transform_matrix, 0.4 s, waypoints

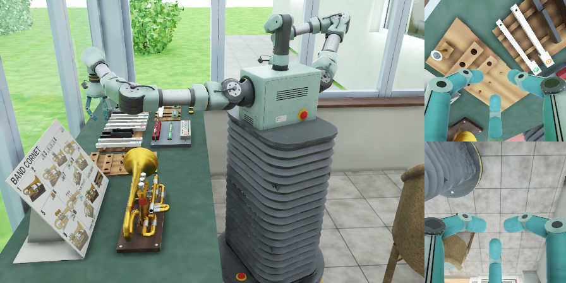R 345 -219 218, 0 0 -100, 60 -80 0, 27, tips 0 -22 132, 18 11 133, -19 11 133. L 333 656 187, 0 -1 -100, 84 -54 1, 39, tips 0 28 147, 24 -14 146, -24 -14 146. Base. Camera -1136 860 735, 81 -40 -43, -44 -90 0
right matrix: 0.797 0.605 -0.002 0.345 0.605 -0.797 0.004 -0.219 0.001 -0.004 -1.000 0.218; gripper: 0.027; thumb: 0.000 -0.022 0.132; index: 0.018 0.011 0.133; middle: -0.019 0.011 0.133
left matrix: 0.540 0.841 0.001 0.333 0.841 -0.540 -0.009 0.656 -0.007 0.006 -1.000 0.187; gripper: 0.039; thumb: 0.000 0.028 0.147; index: 0.024 -0.014 0.146; middle: -0.024 -0.014 0.146
base: 0.000 0.000 0.000

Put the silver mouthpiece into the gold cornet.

right matrix: 0.797 0.605 -0.002 0.345 0.605 -0.797 0.003 -0.220 0.000 -0.004 -1.000 0.218; index: 0.018 0.011 0.132
left matrix: 0.005 1.000 -0.001 0.285 1.000 -0.005 -0.001 0.758 -0.001 -0.001 -1.000 0.155; gripper: 0.040
